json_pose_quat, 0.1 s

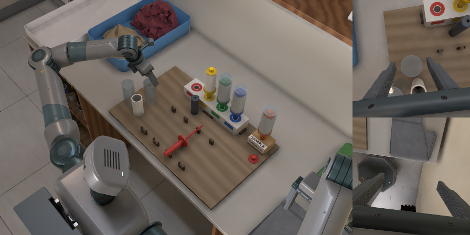R 379 -467 478, 0 0 -100, 0 -100 0, 128. L 569 423 176, 34 0 -94, 0 -100 0, 74. Base. Camera -145 -535 1461, 41 45 -80, 74 -67 0
{"right": {"position": [0.379, -0.467, 0.478], "rotation": [0.001, -1.000, 0.000, 0.001], "gripper": 0.128}, "left": {"position": [0.569, 0.423, 0.176], "rotation": [0.000, 0.985, 0.001, 0.175], "gripper": 0.074}, "base": [0.000, 0.000, 0.000]}

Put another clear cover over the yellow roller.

{"left": {"position": [0.569, 0.423, 0.150], "rotation": [-0.001, 0.984, 0.001, 0.176]}}
